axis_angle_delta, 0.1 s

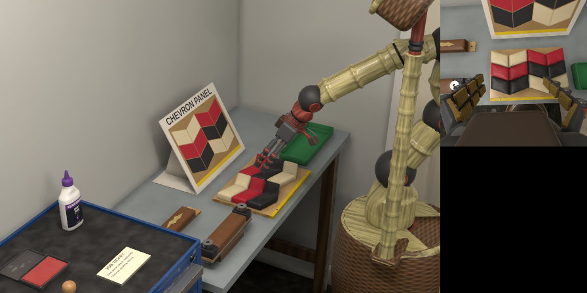R 403 147 152, 47 3 -88, 6 -100 -1, 132. Camera -486 1854 1268, 47 -74 -49, -85 -53 0

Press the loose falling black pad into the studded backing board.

position: -0.4 -0.9 1.0; rotation: -0.49 0.14 -0.86 0.1
